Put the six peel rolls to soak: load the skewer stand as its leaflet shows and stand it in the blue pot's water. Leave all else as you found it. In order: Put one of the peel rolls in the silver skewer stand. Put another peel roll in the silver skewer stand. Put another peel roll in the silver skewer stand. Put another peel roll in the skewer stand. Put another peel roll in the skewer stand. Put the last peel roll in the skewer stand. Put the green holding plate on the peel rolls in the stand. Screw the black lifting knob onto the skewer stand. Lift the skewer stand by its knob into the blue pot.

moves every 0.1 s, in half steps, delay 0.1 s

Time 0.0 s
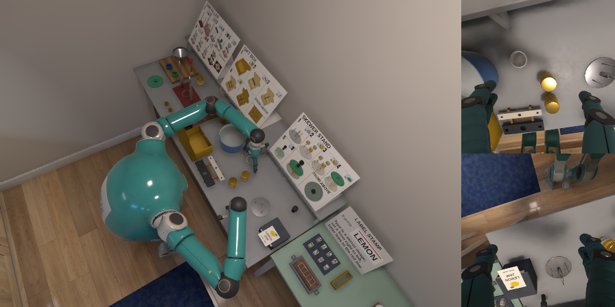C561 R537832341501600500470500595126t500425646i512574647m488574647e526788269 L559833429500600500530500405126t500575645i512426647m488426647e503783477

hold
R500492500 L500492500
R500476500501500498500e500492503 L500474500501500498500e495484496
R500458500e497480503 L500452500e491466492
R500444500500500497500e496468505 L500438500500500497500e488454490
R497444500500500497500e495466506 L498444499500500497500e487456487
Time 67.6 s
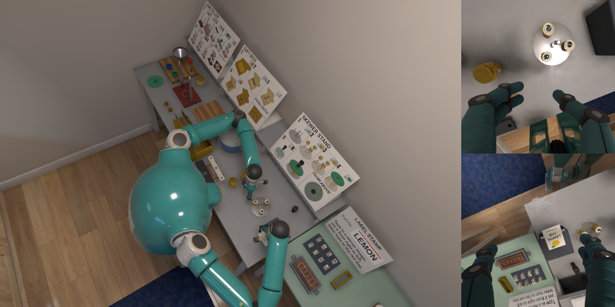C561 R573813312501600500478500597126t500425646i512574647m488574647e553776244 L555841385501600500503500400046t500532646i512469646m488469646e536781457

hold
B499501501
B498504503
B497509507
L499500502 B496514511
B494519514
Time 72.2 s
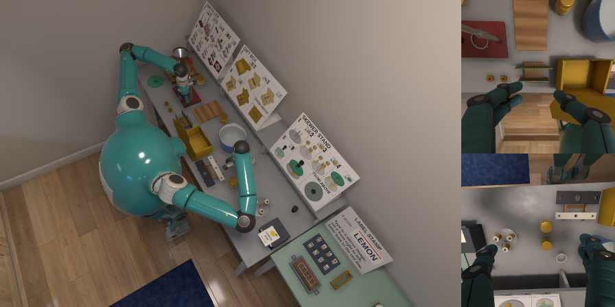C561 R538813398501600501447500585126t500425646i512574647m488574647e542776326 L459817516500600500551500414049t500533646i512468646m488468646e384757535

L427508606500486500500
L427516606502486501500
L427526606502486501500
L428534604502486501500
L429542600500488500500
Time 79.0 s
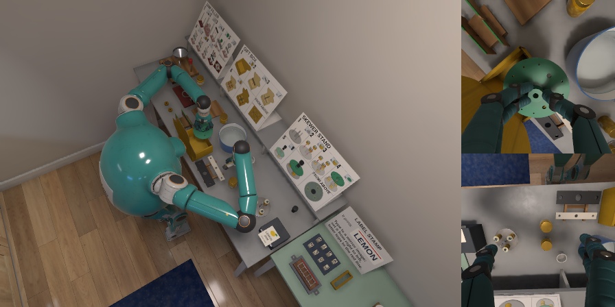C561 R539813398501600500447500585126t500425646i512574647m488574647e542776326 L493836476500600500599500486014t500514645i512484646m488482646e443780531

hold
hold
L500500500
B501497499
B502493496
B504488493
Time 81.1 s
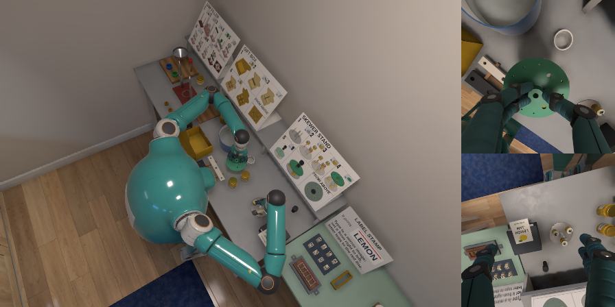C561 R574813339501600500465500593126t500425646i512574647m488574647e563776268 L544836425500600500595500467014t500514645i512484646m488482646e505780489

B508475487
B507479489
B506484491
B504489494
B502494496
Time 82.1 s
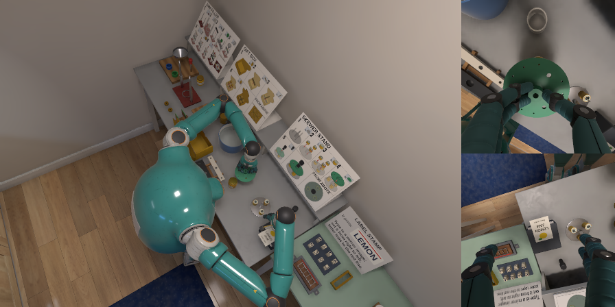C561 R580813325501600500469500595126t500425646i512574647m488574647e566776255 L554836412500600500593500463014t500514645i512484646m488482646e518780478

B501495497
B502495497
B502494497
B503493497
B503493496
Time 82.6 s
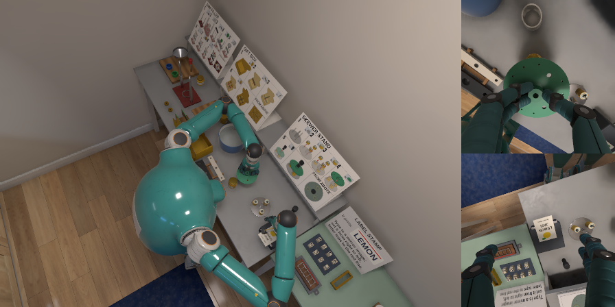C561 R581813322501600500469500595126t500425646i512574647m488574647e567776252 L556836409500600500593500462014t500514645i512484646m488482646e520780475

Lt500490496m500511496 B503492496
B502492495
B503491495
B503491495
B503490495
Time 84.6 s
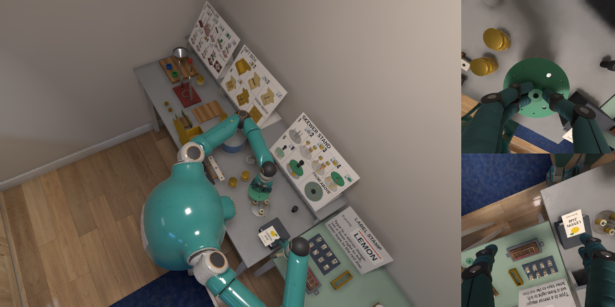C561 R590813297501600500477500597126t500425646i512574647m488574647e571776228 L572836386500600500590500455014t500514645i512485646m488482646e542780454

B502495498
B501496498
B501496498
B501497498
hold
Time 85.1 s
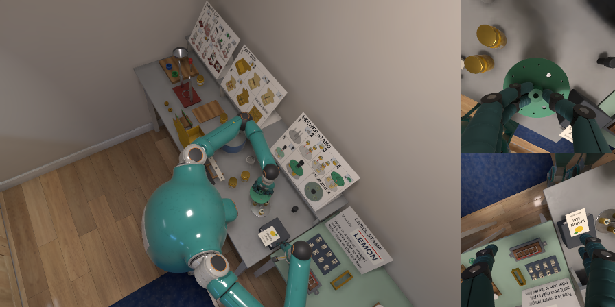C561 R591813294501600500478500597126t500425646i512574647m488574647e571776225 L573836383500600500589500455014t500514645i512485646m488482646e544780451

hold
hold
hold
hold
hold
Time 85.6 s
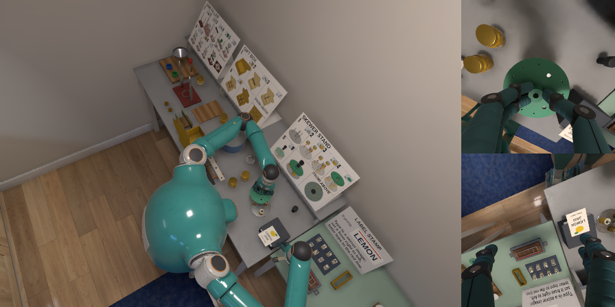C561 R591813294501600500478500597126t500425646i512574647m488574647e571776225 L573836383500600500589500455014t500514645i512485646m488482646e544780451

hold
hold
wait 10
L503510490
L510522479500498500500
L515540466
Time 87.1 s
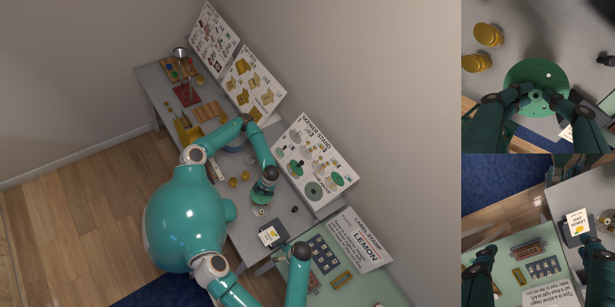C561 R591813294501600500478500597126t500425646i512574647m488574647e571776225 L574839381500600500589500455014t500514645i512485646m488482646e545781450

L518550460500496500500
L512552471
L506544487
L503526497
L501508498
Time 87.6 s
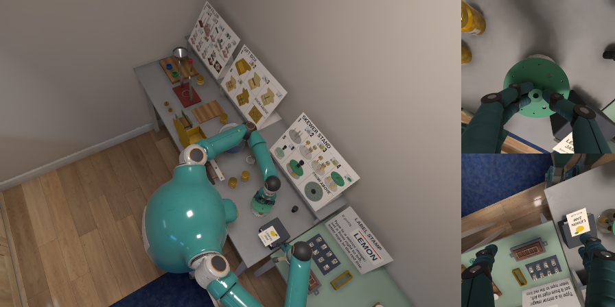C561 R591813294501600500478500597126t500425646i512574647m488574647e571776225 L577850375500600500590500457014t500514645i512485646m488482646e549789444

hold
hold
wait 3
L503504503500500503500
L508508506
L506510505
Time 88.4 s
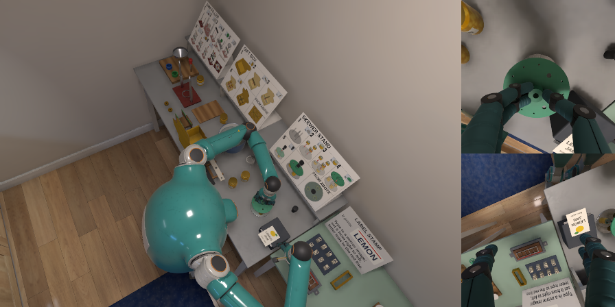C561 R591813294501600500478500597126t500425646i512574647m488574647e571776225 L578851375499600500590501457014t500514645i512485646m488482646e549789444

L503512503
L500518500
L498520499
L498520499
L500518500
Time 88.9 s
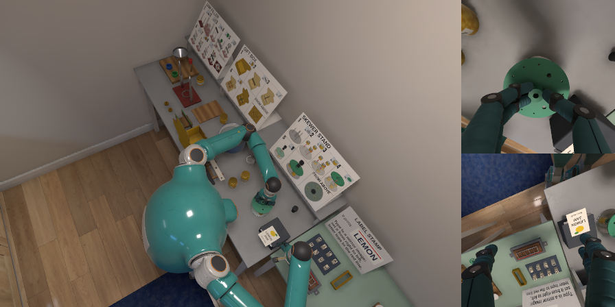C561 R591813294501600500478500597126t500425646i512574647m488574647e571776225 L578854375499600500590501457014t500514645i512485646m488482646e549791443

L502512501
hold
hold
hold
L499506502
L499514502
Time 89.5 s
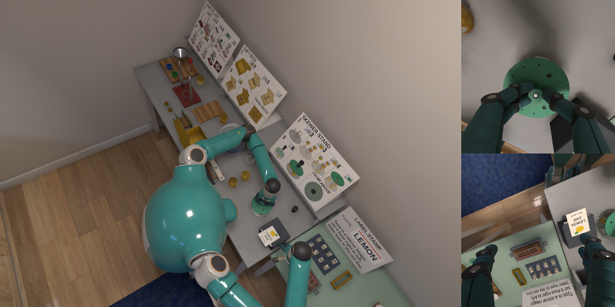C561 R591813294501600500478500597126t500425646i512574647m488574647e571776225 L578857375499600500590501457014t500515645i512485646m488482646e548792443

L500518500
L500516497
hold
hold
Lt500493498i500507498m500509497
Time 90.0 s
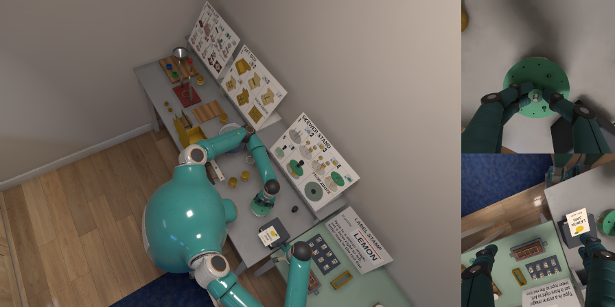C561 R591813294501600500478500597126t500425646i512574647m488574647e571776225 L578860375499600500590501457014t500515645i512485646m488482646e548794443

L500500500t500498499i500502499m500503499
Lt500501500i500499500m500499500
Lt500502500i500498500m500498500
Lt500503500i500497500m500497500
L500496500t500504500i500496500m500496500
L500476500t500513500i500487500m500487500
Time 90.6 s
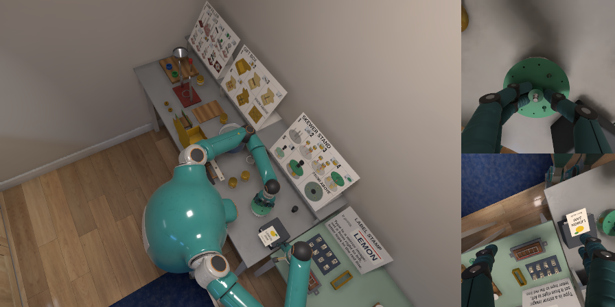C561 R591813294501600500478500597126t500425646i512574647m488574647e571776225 L578860375499600500590501457022t500519646i512481646m488479646e548794443

L500452500498498499500t500514500i500487500
L507436501500488497500m500492500
L516430500501470498500t500506500
L534444497500436500500
L551464496499404502500
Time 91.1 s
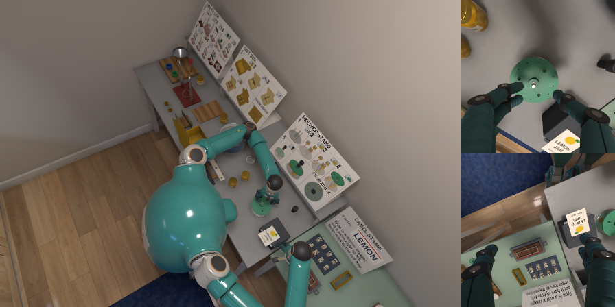C561 R591813294501600500478500597126t500425646i512574647m488574647e571776225 L582845375500600500598499480047t500533646i512469646m488468646e550787443

L556482495499396502500
L554492495502402501500
L548498496502408501500
L547498497501410498500
L547498497501412498500e514496478
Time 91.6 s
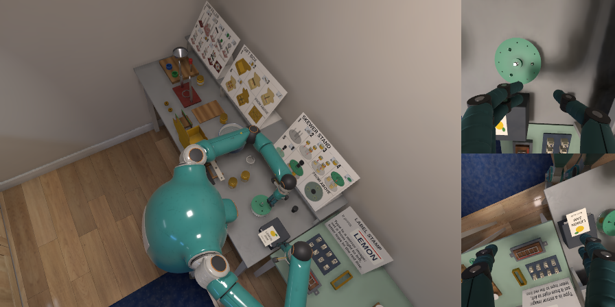C561 R591813294501600500478500597126t500425646i512574647m488574647e571776225 L596842374500600500576500565048t500533646i512468646m488468646e554787436

L546500494500412500500e515496473
L545502496500412500500
L545504496500412500500
L547506497500412500500
L548508496501416498500
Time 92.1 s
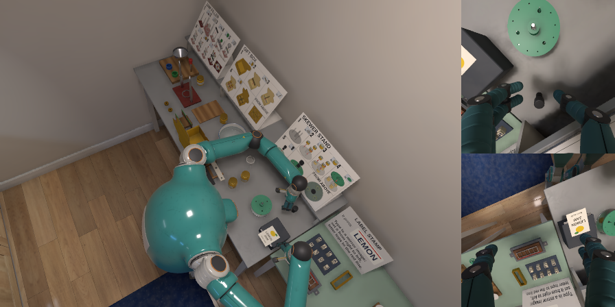C561 R591813294501600500478500597126t500425646i512574647m488574647e571776225 L608843373499600500504500600048t500533646i512468646m488468646e558787429

L548514496501430498500
L549522494500448500500
L548530496500472500500
L541536498
L530540499500500497500
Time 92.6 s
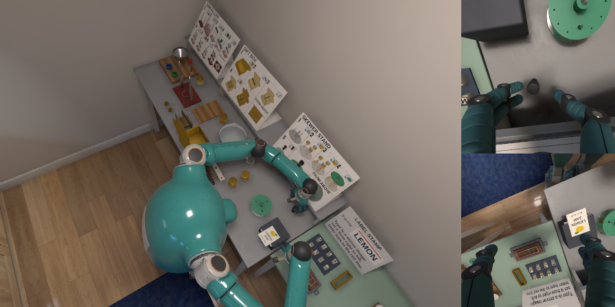C561 R591813294501600500478500597126t500425646i512574647m488574647e571776225 L621849372499600500465500594048t500533646i512468646m488468646e562789418

L518540500
L508524499
L503508500
hold
hold
hold
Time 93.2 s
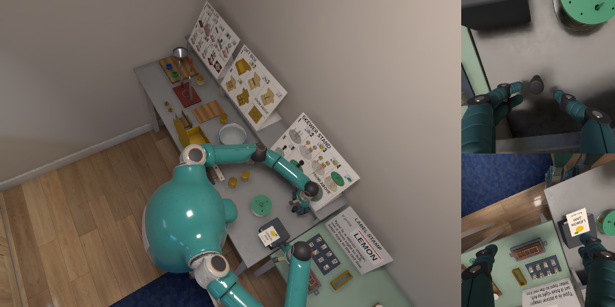C561 R591813294501600500478500597126t500425646i512574647m488574647e571776225 L623855372500600500465500594048t500533646i512468646m488468646e562792415

L500512497t500495500i500504501m500504501
L501524496
L501532496t500495500i500505500m500505500
L501530498t500495500i500506500m500506500
L500524500t500495500i500506500m500506500
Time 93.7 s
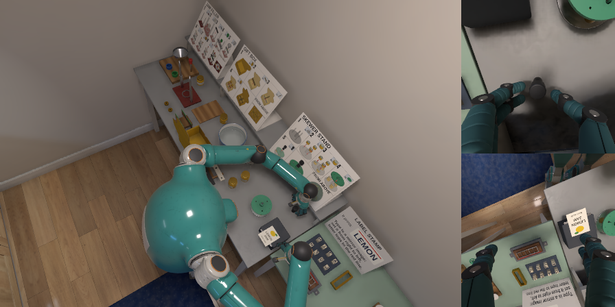C561 R591813294501600500478500597126t500425646i512574647m488574647e571776225 L623861372500600500465500594037t500527646i512473647m488473647e562795413

L500514500t500495500i500505500m500505500
L500506500t500495500i500506500m500506500
Lt500495500i500506500m500506500
Lt500495500i500506500m500505500
Lt500499500i500506500m500502500
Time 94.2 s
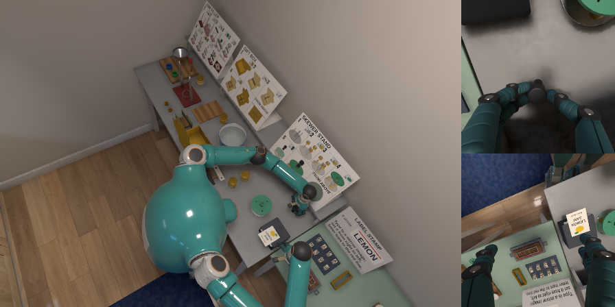C561 R591813294501600500478500597126t500425646i512574647m488574647e571776225 L623862372500600500465500594023t500521646i512481647m488481647e562796413

Lt500494498i500504498m500504498
Lt500485494i500511496m500511496
Lt500477490i500516493m500516494
L500496500t500482492i500513495m500513495
L497476500t500482493i500514495m500514495
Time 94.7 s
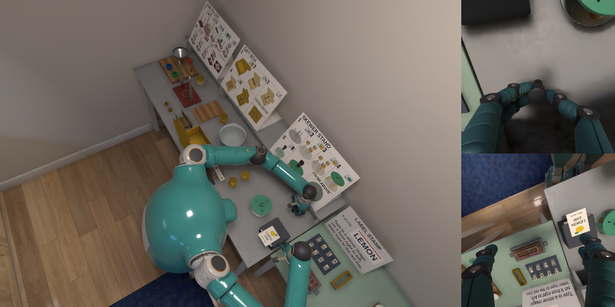C561 R591813294501600500478500597126t500425646i512574647m488574647e571776225 L623863372500600500465500594020t500519645i512482647m488482646e562796413

L490450499
L466432503m500515495
L437424507500502500500t500481492i500515494
L414418509499520502500t500480491i500516493m500516494
L400420510500540503500t500478490i500518493m500518493
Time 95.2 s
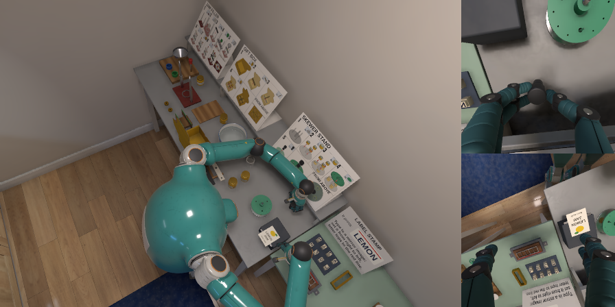C561 R591813294501600500478500597126t500425646i512574647m488574647e571776225 L611845373501600500471501596020t500519645i512483647m488482646e559788426

L389434511500552503500t500476489i500519492m500519492
L383454512500556503500
L392490511500552503500
L409522509500544503500
L441540505500530503500
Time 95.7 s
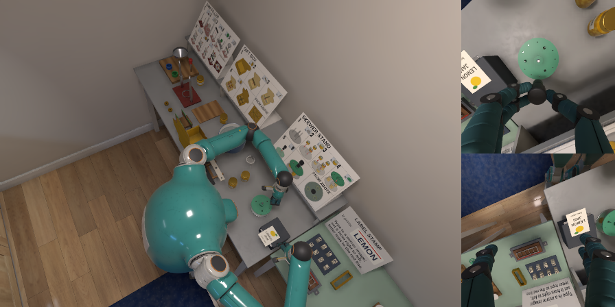C561 R591813294501600500478500597126t500425646i512574647m488574647e571776225 L583837375501600500516500599020t500519645i512483646m488482646e551786442

L472542502499514502500
L492526501499504502500
hold
hold
hold
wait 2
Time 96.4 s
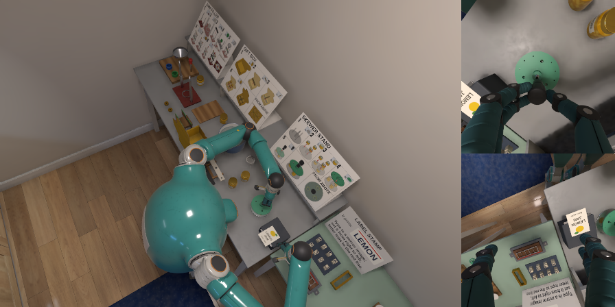C561 R591813294501600500478500597126t500425646i512574647m488574647e571776225 L580843376500600500522500597020t500519645i512483646m488482646e549789444

hold
L489508501
L480514502497500500500
L485514503
L494510500
L500508500
